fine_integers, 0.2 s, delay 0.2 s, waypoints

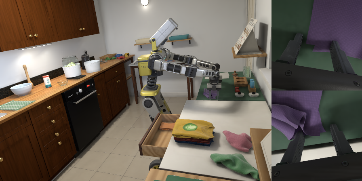R 506 -81 813, -4 1 -100, 99 -11 -4, 49. L 543 137 814, 0 0 -100, -99 10 0, 52. Base. Camera 365 -1817 1501, -28 91 -31, 96 25 -14
50623,-8105,81317,-23149,-20798,323,4860,54297,13732,81368,21033,-23330,-66,5194,0,0,0

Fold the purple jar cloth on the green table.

50616,-8101,80918,-23092,-20763,405,4867,54002,14068,80968,21060,-23299,-98,5197,0,-2,-2
